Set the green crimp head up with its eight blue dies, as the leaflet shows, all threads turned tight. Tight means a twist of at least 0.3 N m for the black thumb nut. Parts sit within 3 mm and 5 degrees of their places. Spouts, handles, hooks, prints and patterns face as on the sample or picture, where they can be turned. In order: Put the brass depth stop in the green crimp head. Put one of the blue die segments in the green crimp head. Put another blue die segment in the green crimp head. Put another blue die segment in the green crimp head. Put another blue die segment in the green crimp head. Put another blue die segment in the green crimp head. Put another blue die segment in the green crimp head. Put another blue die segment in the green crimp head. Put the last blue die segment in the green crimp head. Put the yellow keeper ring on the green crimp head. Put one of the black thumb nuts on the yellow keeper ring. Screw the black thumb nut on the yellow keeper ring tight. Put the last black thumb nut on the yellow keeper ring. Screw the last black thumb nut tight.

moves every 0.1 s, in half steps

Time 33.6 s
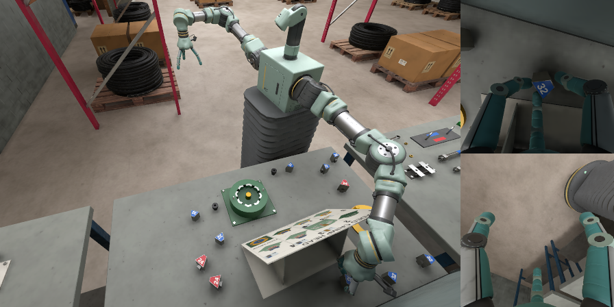C547 R436639576500600500542500409142t500418647i571541647m429541647e496586613 L604705294507599490451495413034t500541646i515491646m485491646e626624361

Lt500483500
Lt500484498
Lt500479496i500504500m500503500
Lt500476494i500507500m500507500
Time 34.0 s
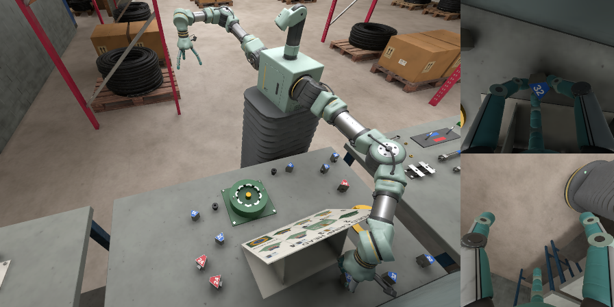C547 R436639576500600500542500409142t500418647i571541647m429541647e496586613 L604704294507599490451495413027t500526648i515488647m485488647e626624361

Lt500474490i500511499m500511499
Lt500474487i500517497m500517497
Lt500476486i498520495m501520495
hold
hold
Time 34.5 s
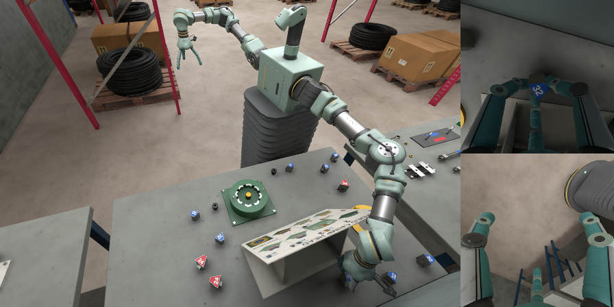C547 R435639576500600500542500409142t500418647i571541647m429541647e496586613 L604704294507599490451495413026t500524648i515487647m485487647e626624361

hold
hold
L501490504
L505476505
L516452511502504500500
